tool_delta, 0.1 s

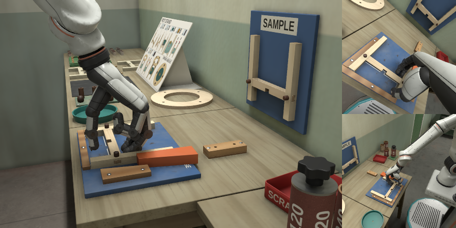R -144 323 720, -28 96 -10, 90 30 31, 54, tips 22 29 176, 33 104 178, 9 104 178, -14 57 94, -30 56 85. Base. Camera 362, -1 33 94, 100 2 0

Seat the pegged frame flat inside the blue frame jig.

R503500500500500500499t500500500i501500500m500500500r500500500l500500500 B500500500
